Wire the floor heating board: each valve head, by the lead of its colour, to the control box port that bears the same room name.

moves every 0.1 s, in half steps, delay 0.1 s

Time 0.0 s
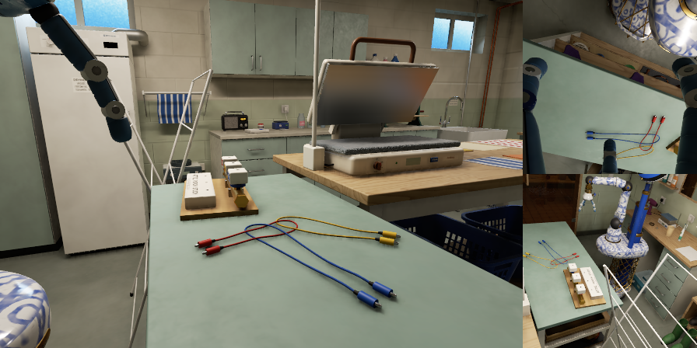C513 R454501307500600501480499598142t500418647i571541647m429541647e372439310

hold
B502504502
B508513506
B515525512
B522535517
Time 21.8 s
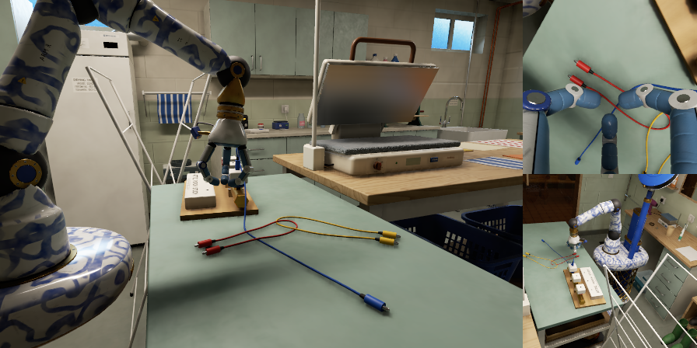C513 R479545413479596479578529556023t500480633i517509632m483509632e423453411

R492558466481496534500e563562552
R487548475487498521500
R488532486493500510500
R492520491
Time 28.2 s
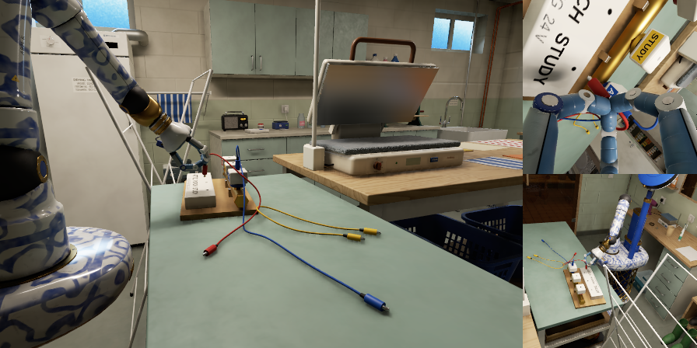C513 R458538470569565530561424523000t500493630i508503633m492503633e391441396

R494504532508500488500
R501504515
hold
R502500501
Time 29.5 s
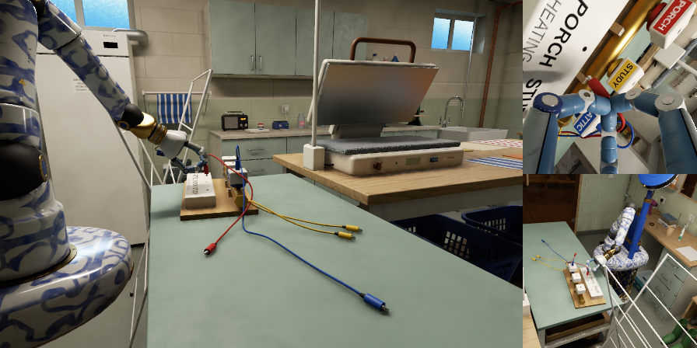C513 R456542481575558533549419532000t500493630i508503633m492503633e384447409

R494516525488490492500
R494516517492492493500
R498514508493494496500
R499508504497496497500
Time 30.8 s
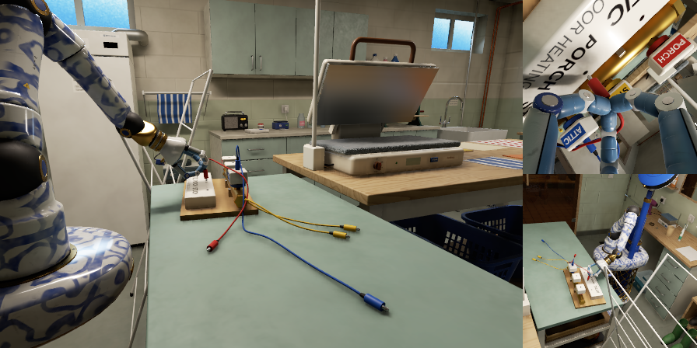C513 R454546485574559533545421542000t500493630i508503633m492503633e383450414

R500500500501500504500
hold
R501500498500500500500
hold
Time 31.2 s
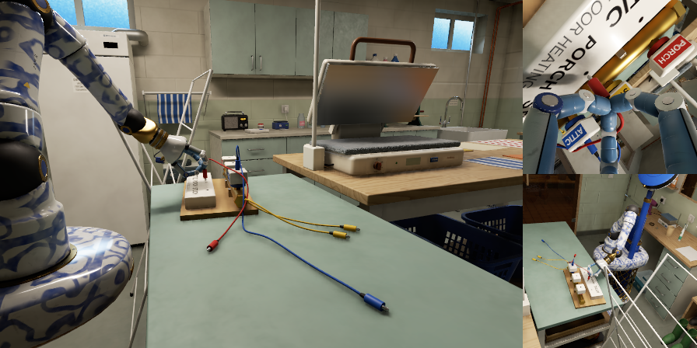C513 R454546485573560533546422541000t500493630i508503633m492503633e383450413

hold
hold
R500502500
R497504501
R500506500
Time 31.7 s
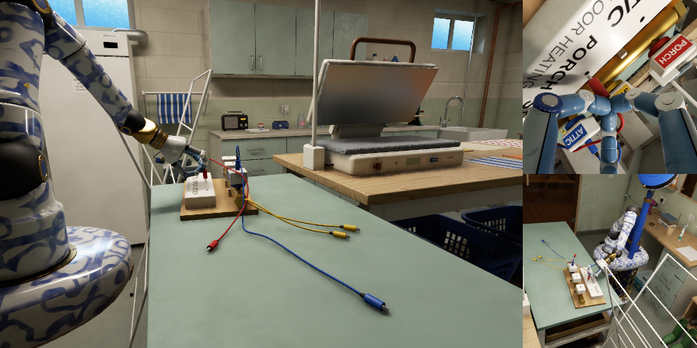C513 R454547485573560533546422541000t500493630i508503633m492503633e383450414

R504504499
R506504500
R504504499
R503508499
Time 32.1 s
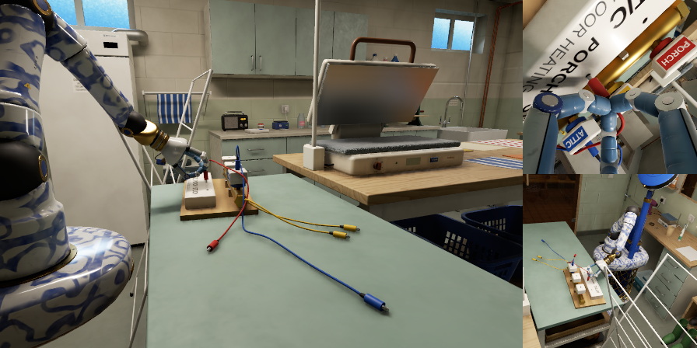C513 R455548485573560533546422542000t500493630i508503633m492503633e383450415

R500510500
R499512502
R499514502
R500516500
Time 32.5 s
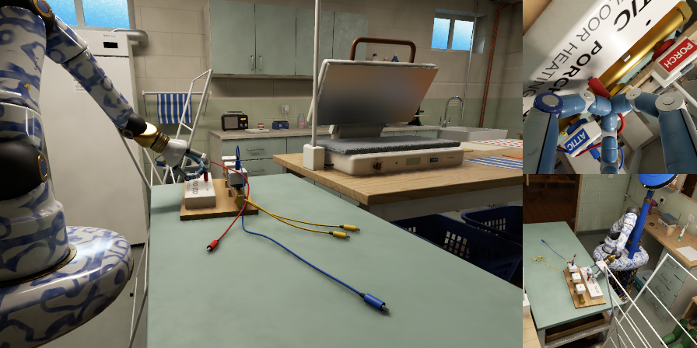C513 R455549485573560533546421541000t500493630i507504633m492504633e382451416

R500518500
R500520500
R499520502t500504497
R500520500i488492491
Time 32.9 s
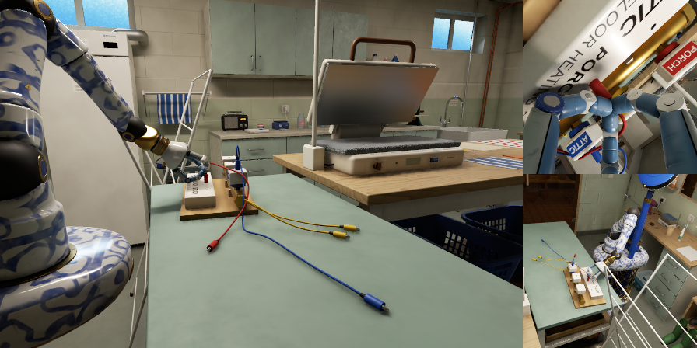C513 R455551485573559533546421541001t500495630i507506633m491506633e382452418

R502500501500500500500
Rt500503498
hold
R498502499499500502500
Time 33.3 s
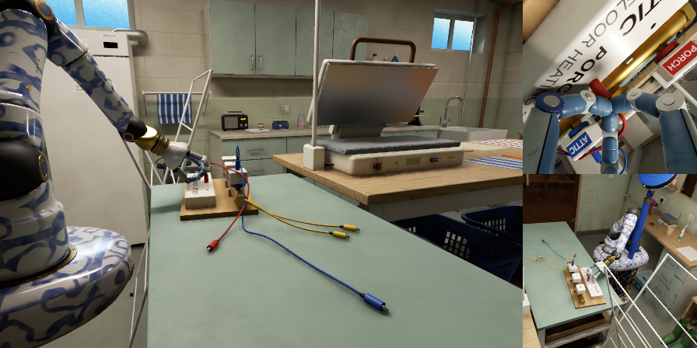C513 R455551485574559533545421541000t500494630i507505633m492505633e382452417

hold
hold
R500498500
R500494500
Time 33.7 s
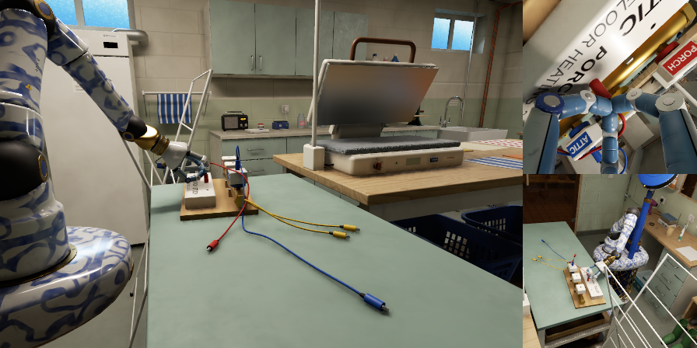C513 R455550485573560533546421541000t500494630i507504633m492504633e382452417

R500494500
Rm513494490
R498496499
hold
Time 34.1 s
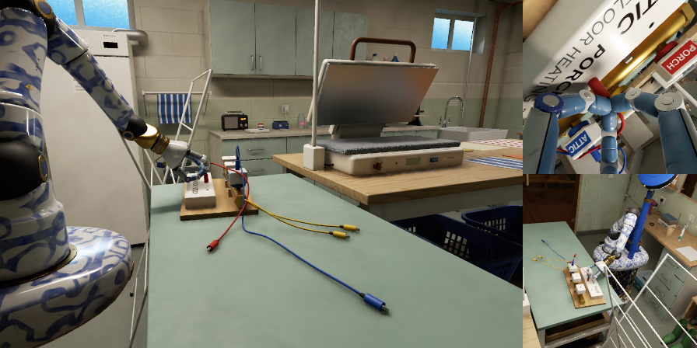C513 R455550485573560533546422541000t500493631i507503633m492503634e382451416

hold
Rt500503498i491496493m509496493
R498496499t500498500i499500496m502500496
R498494499t500494502i504503499m497503499
R498494499i505504499m496504499
Rt500495502m496505501
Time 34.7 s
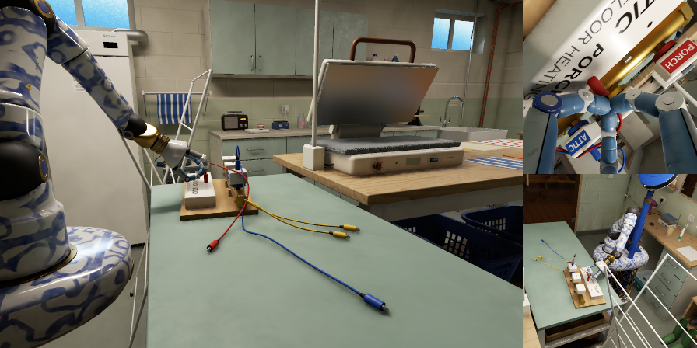C513 R455549485573560533546421541004t500490632i509505632m491504632e383451416

Ri502502501m498502501
Rt500499500
hold
R499498497t500497500i502501500m498501500
R489490494t500494500i505502500m495503500
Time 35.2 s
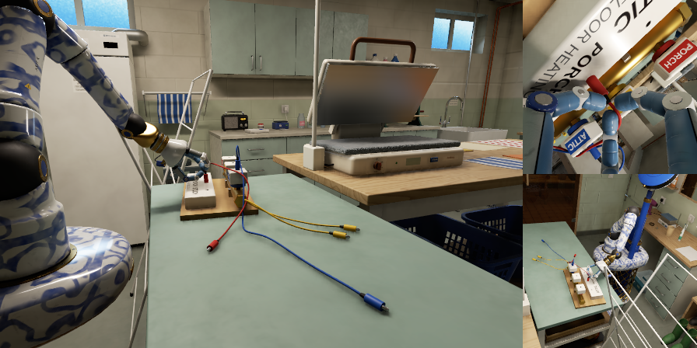C513 R454549485573560533546421541014t500485633i513508633m488507633e383451415

R479478487498500499500
R472456470494498500500
R475434454485494500500
R506422441472486497500
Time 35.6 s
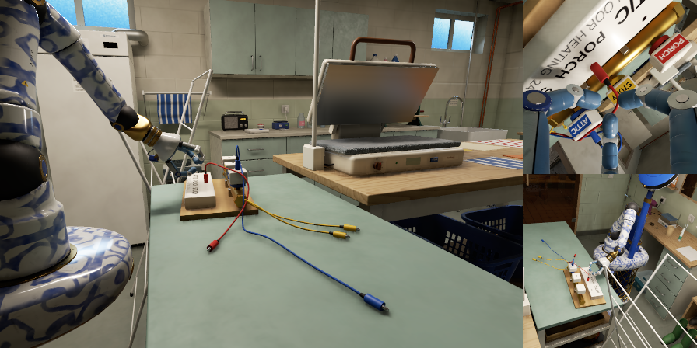C513 R449540479572561532545424546022t500481633i517509633m483510633e386444403

R540424435458478495500
R566430437449474496500
R578436439446474497500
R587440440448472498500
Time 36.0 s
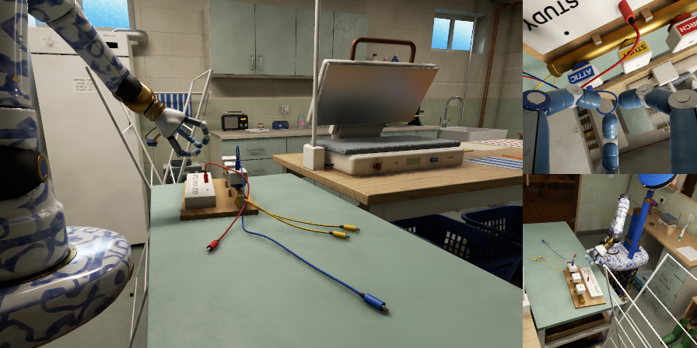C513 R461525465569569523531444577023t500480633i517509633m483510633e396439385

R589446440450470499500
R589454438449468501500
R590464436449468501500
R592476435451468503500
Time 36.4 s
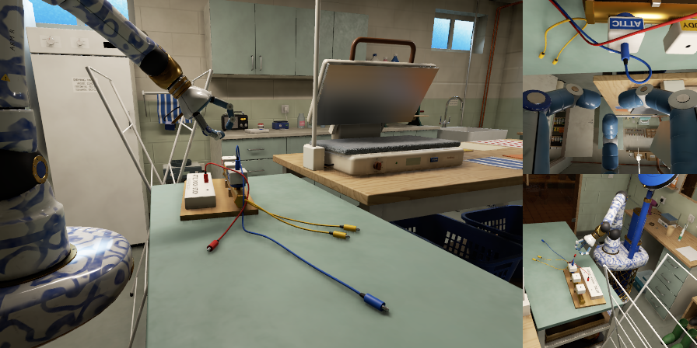C513 R483514450564576511507481598023t500480633i517509633m483510633e399438380

R592488435450466505500
R592506435450464505500
R592522437452464506500
R587540440453464508500
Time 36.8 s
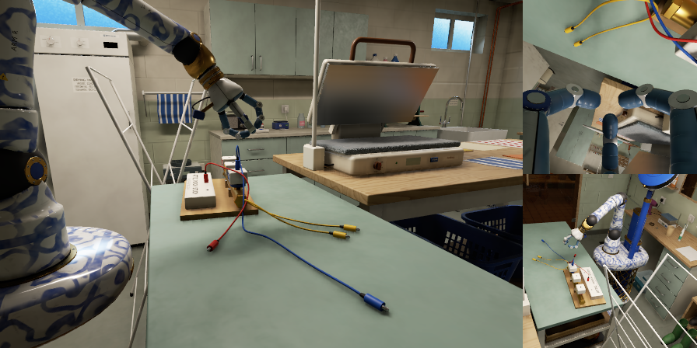C513 R503517436558581499481515597023t500480633i517509633m483510633e403440389

R581556444453462510500
R573570450455462511500
R567580454456462513500
R564586458458462514500
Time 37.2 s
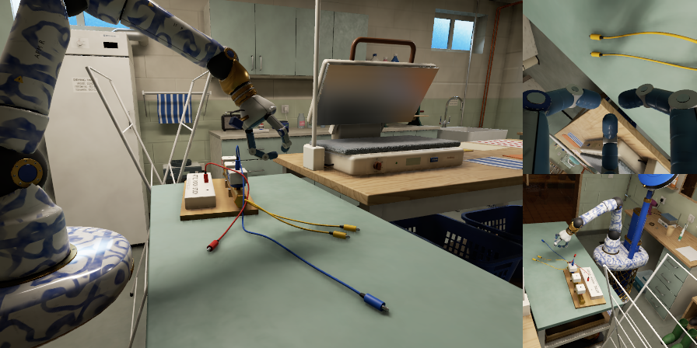C513 R517530427553584488457539581023t500480633i517509633m483510633e415446402

R562588457457462516500
R559584460459462516500
R555580465463466516500
R545570472473474512500e557546527
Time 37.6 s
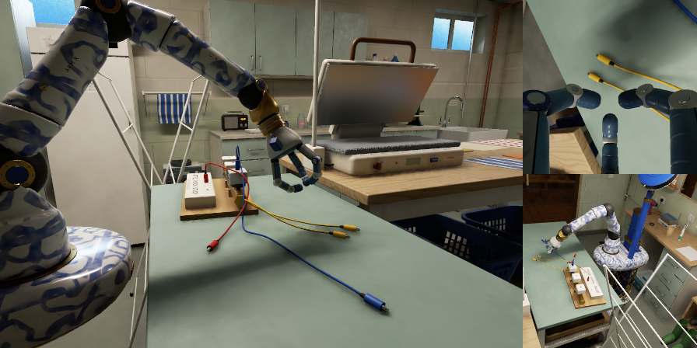C513 R530549417547585476433552553023t500480633i517509633m483510633e431456410

R534558479483482507500
R521540488492490504500
R513524494497496501500
R505512497498498499500
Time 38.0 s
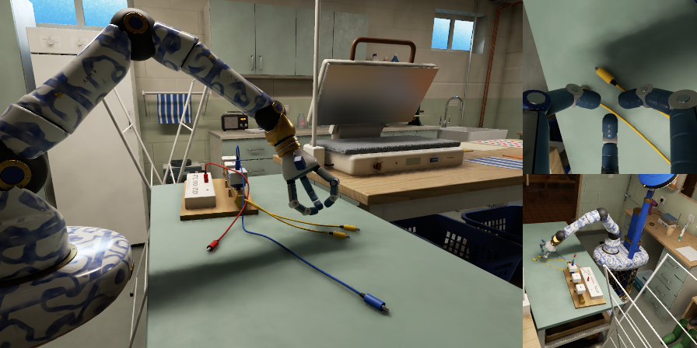C513 R535558414546585473426553543023t500480633i517509633m483510633e439463413

hold
hold
hold
R503506499
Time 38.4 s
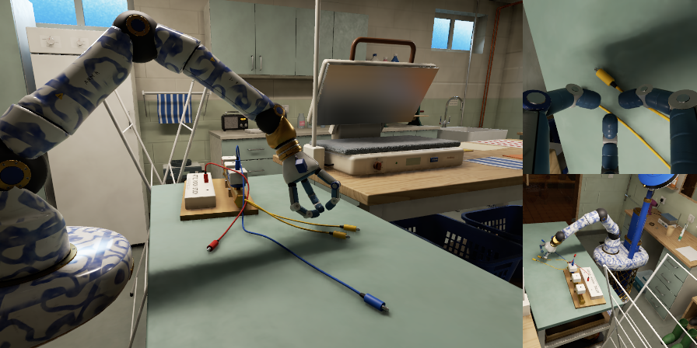C513 R535559414546585473427553542023t500480633i517509633m483510633e439463413

R506512496
R511522491
R514528488502502501500
R517530487
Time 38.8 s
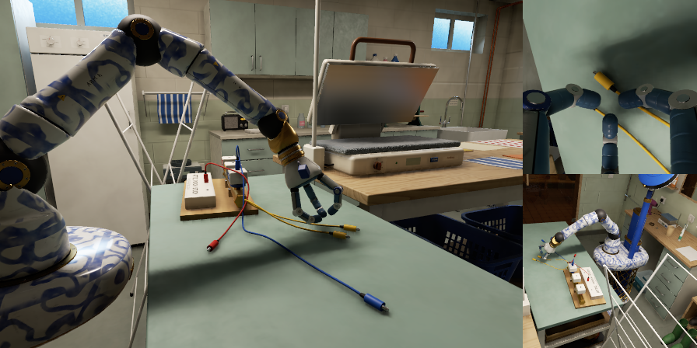C513 R538564412545585473427553543023t500480633i517509633m483510633e442465413

R516528488
R513522492
R510518495
R508512496
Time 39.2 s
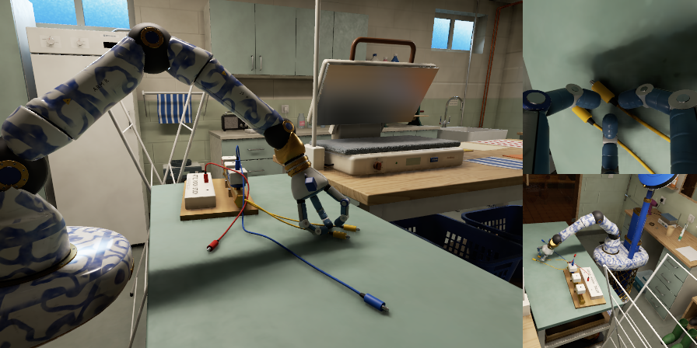C513 R540568410545585473427553543023t500480633i517509633m483510633e445469413

R503506497
R501502498
hold
hold
R502504501500502500500t500503500i497499500m503498500
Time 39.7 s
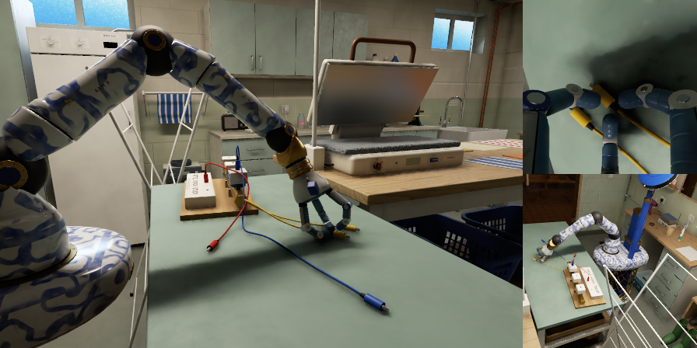C513 R541569410546585473427553543023t500480633i517509633m483510633e446470413

R504508501499502497500t500506500i495498500m505497500
hold
R500500500500500500500t500504500i495497500m505497500
Rt500499500i495497500m505497500
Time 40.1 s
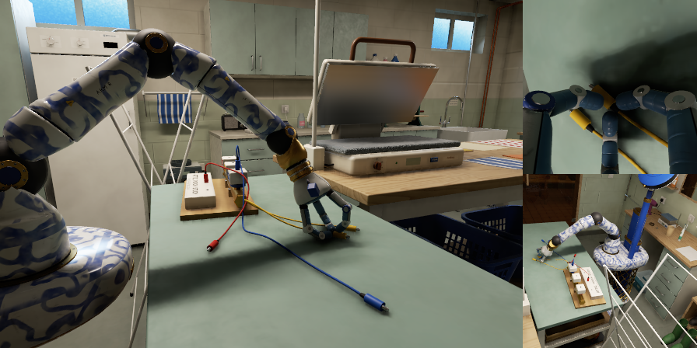C513 R541570410546584473428554544013t500485633i512507633m488507633e446471414

Ri495497500m505497500
Ri499500499m503498499
Rt500504498i496498496m504498496
Ri495498496m505498496
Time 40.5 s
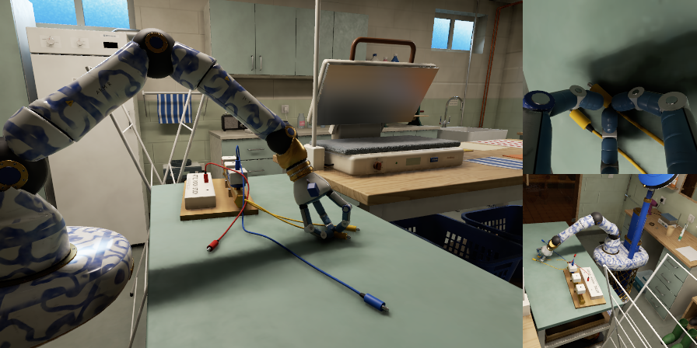C513 R541570410546585473428553544009t500484632i510505633m491505633e446471414

Rt500505498
Rt500503499
hold
Rt500501500i495497496m505498496
hold
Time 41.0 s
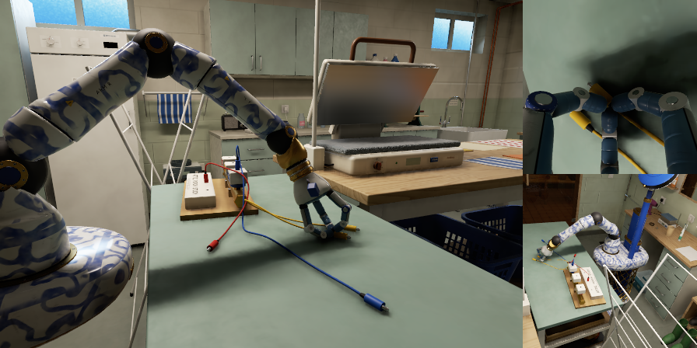C513 R541570410546585473428553544006t500488631i510505633m491505633e446471414

Rt500501500i493497495m507497495
hold
Rt500502500i492496494m508497494
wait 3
Re508496482
Re515490465
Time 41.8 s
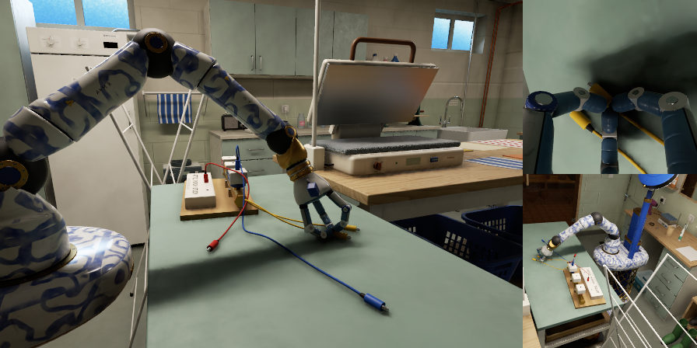C513 R541570410546585473428553544006t500488631i510505633m491505633e447470413

Ri491496493m510497493e519490462
Rt500503500i490496493e518492464
R501490498t500503499i489496492m511497492
R498476499503502499500t500504499i488495491m512496491
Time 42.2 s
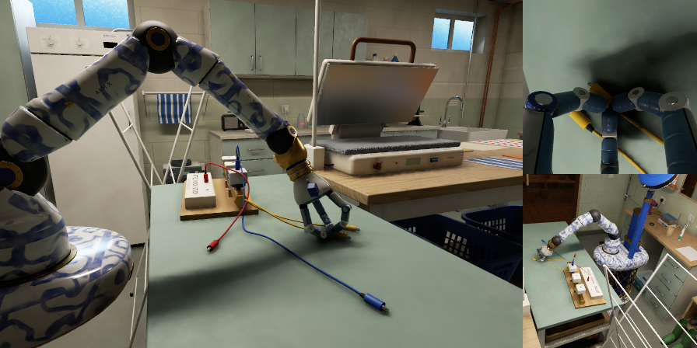C513 R541570410546585472428553544006t500488631i509505633m491505633e450468406

R485458500506508496500t500506497i489494492m511494492
R473440498513514492500
R456434494523524486500
R439438493531534483500t500504499i488495492m512495492
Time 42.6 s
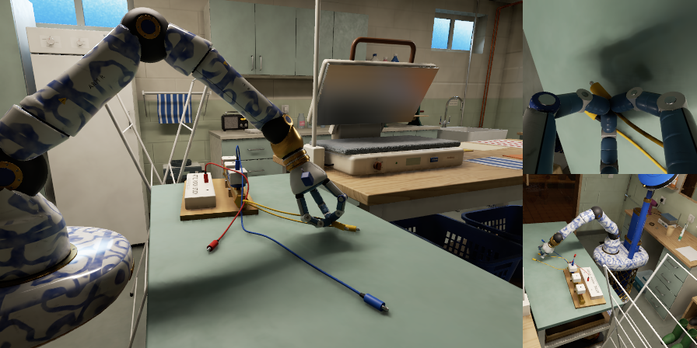C513 R538560409548584475434553553002t500492629i509503632m491503632e441459403

R428444496535540482500
R423452498538542481500
R421458504540542481500t500504498
R419464512541540484500
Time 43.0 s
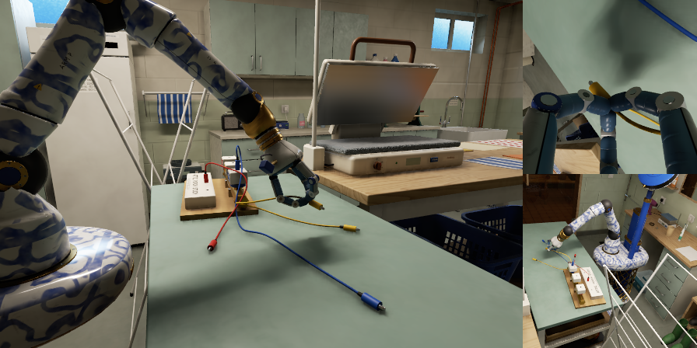C513 R522548409554582483461543582001t500492630i509503633m492503633e423447399

R417470517540540486500
R417474522542540486500
R417478528542540486500
R419482531542540488500
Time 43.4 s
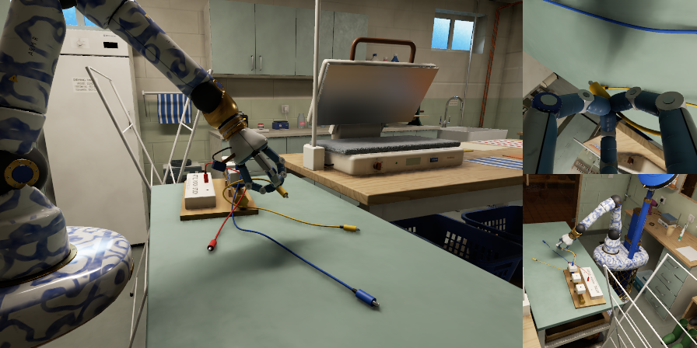C513 R502541414561579492496513599001t500492630i509503633m492503633e407440390

R418482532544540489500
R419482535545538489500
R420484539545536489500
R426486548547536490500
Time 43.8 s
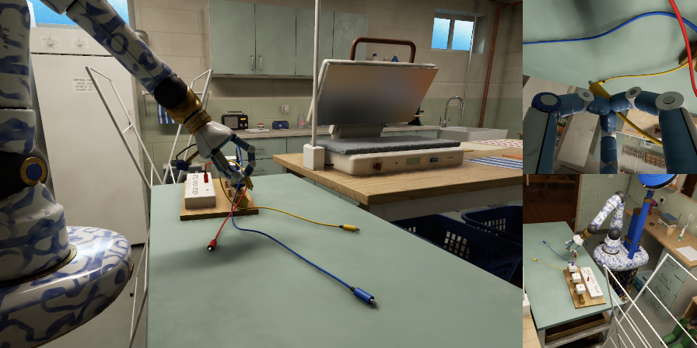C513 R487537420565576499520484597001t500492630i509503633m492503633e401438375

R432488556547536492500
R438488562548536494500
R446490571548534494500
R452494577548532494500
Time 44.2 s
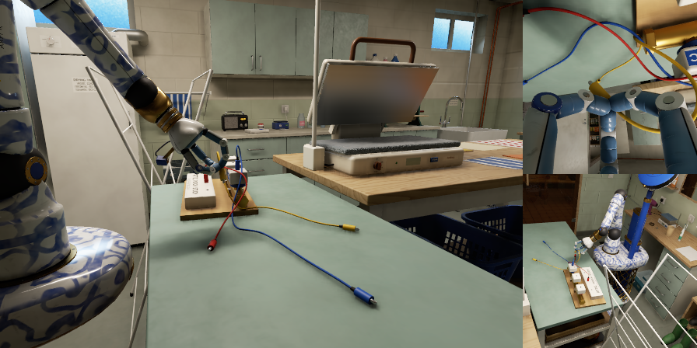C513 R473534433570571506543451576001t500492630i509503633m492503633e399438374

R461496582550532495500
R467500582552532496500
R472504581551528498500
R474510576547524498500
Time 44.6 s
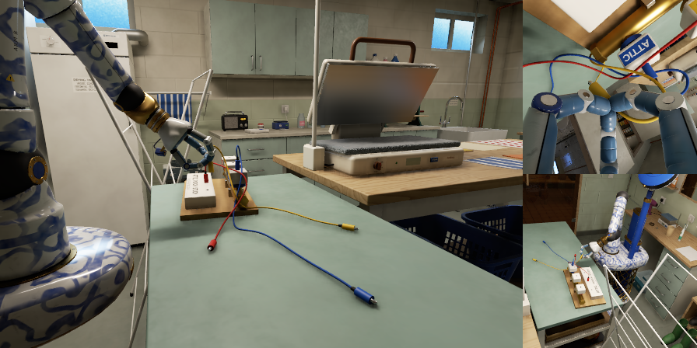C513 R465534450575565513555428542001t500492630i509503633m492503633e397439386

R478520560536520499500
R483528547527514500500
R491526527516508501500
R497520510508502501500e490508524
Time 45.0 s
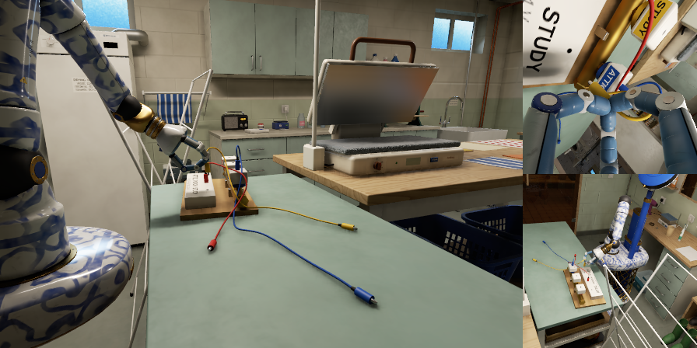C513 R460539462578561517559420515001t500492630i509503633m492503633e395442398

R500512500
hold
hold
hold
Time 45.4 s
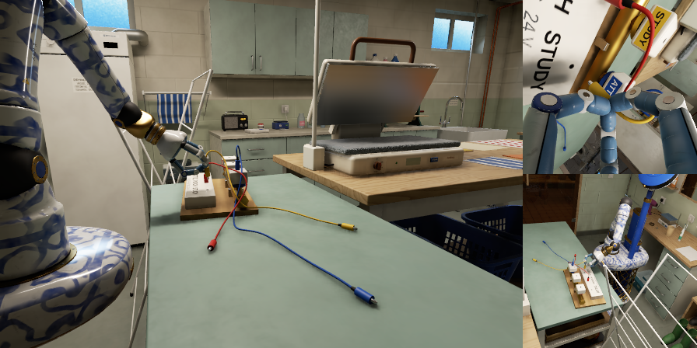C513 R460541463578560518559420513001t500492630i509503633m492503633e394442399

R497508501501500503500
R496516501501500504500
R496522501498500506500
R496524501498500508500
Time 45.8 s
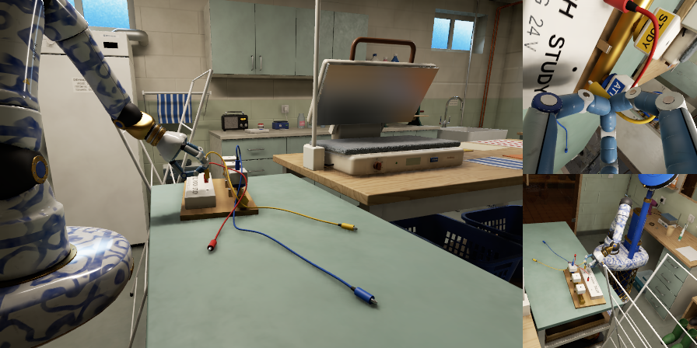C513 R460543463577562518560421513001t500492630i509503633m492503633e394443401

R497520501
R500512500499500504500
hold
hold
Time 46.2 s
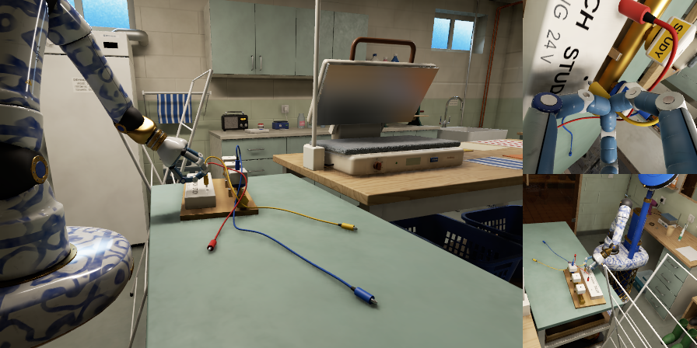C513 R459547463574565517563424514001t500492630i509503633m492503633e394444403

R500500500
hold
hold
R501504498
R501508498
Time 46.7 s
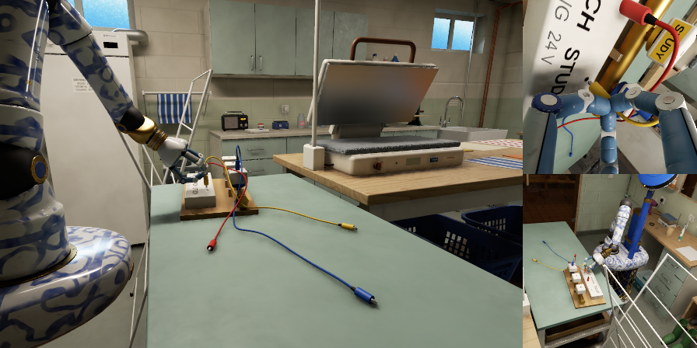C513 R459547463574565517563424514001t500492630i509503633m492503633e394444403

R503508499
R504506499
R505504497
R505504497
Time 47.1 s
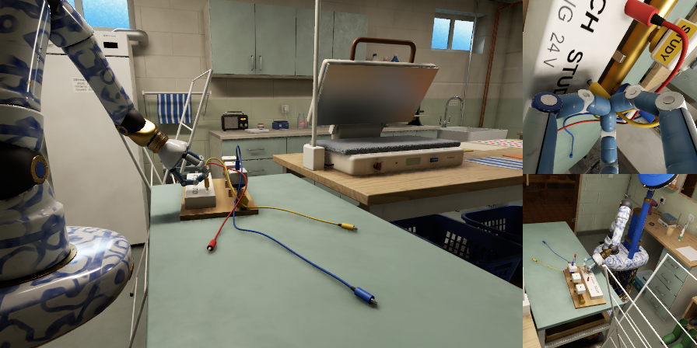C513 R460549463574565517563424514001t500492630i509503633m492503633e394444404

R503508499
R500510500
R499512502
R499516502
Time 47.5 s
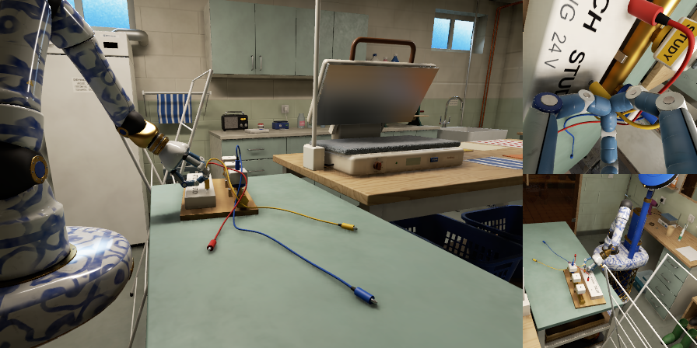C513 R460550463574565517563424514001t500493629i509504633m492504633e394445406

R499518502
R502518501
R502518501
R502520501
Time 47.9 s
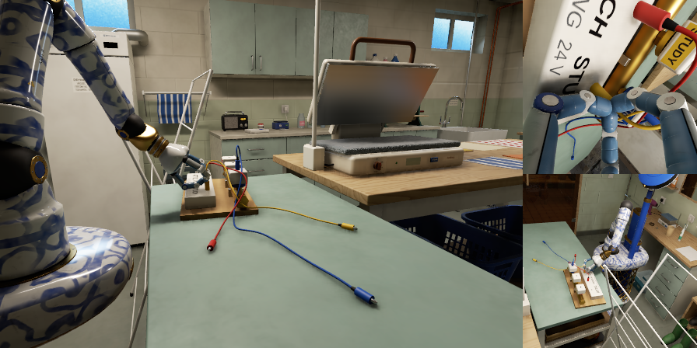C513 R460552463574564517563424513001t500494629i509505633m492505633e394445407

R502500501500500500500
hold
Ri487493491m513493491
Rt500503499
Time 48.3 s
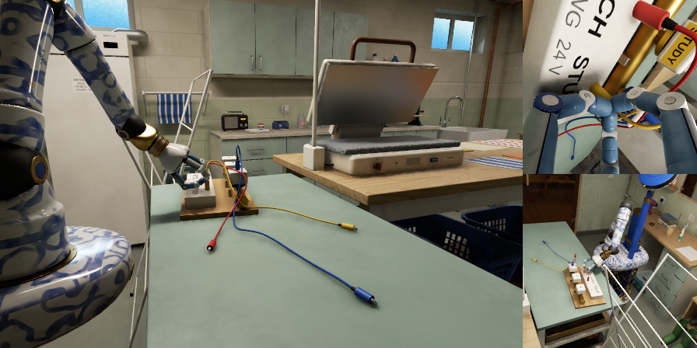C513 R460551463574564517563424513001t500493629i509504633m492504633e394445407

hold
hold
R502498501499498502500
R502494501
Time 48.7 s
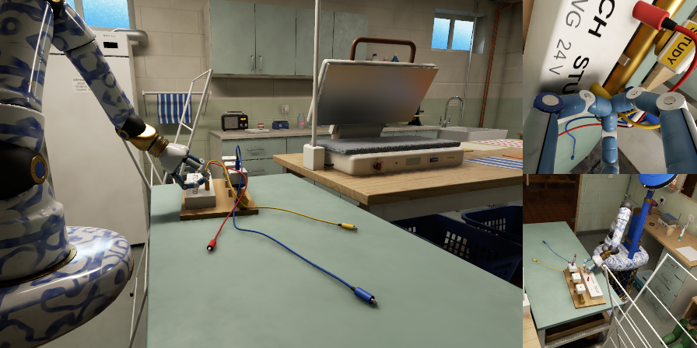C513 R460551463574565518563424514001t500493630i509504633m492504633e394445406

R502494501
R500496500
hold
hold
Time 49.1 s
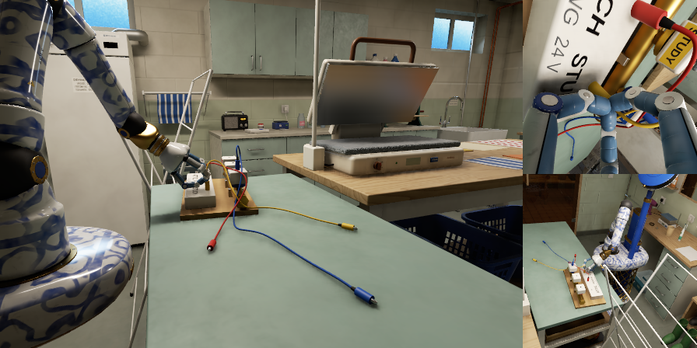C513 R460551463574565518564424514001t500492630i509503633m492503634e394445406

R498496499i488495491m512495491
R498494499t500500499i494499495m506499495
R498494499t500496502i501503498m499503498
R498494499t500494502i503505499m496504499
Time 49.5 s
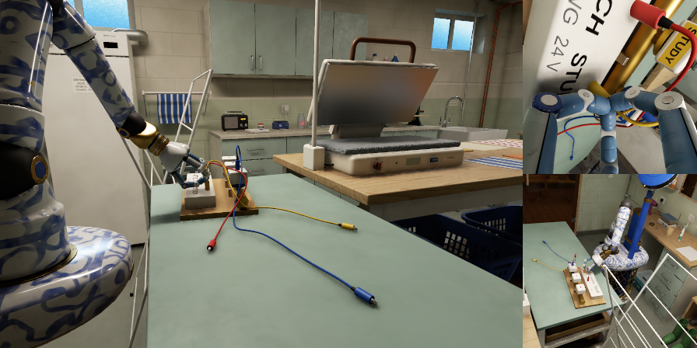C513 R460550463574565518564424514002t500491630i509503633m492503633e394445405

Rt500495502m496505499
Ri503503501m497503501
hold
hold
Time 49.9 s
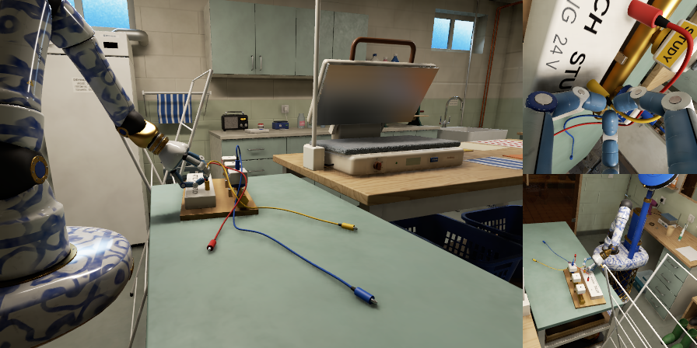C513 R460550463574565518564424514011t500487632i512507633m488507633e394444405

hold
Rm500499500
hold
hold
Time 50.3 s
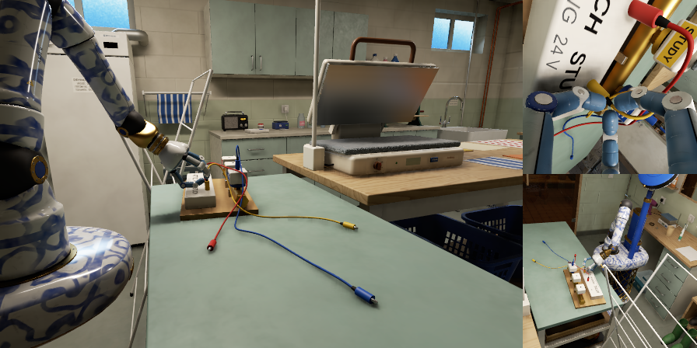C513 R460550463574565518564424514011t500486632i512507633m488507633e394444405

hold
hold
hold
R498498499t500499500m499501500
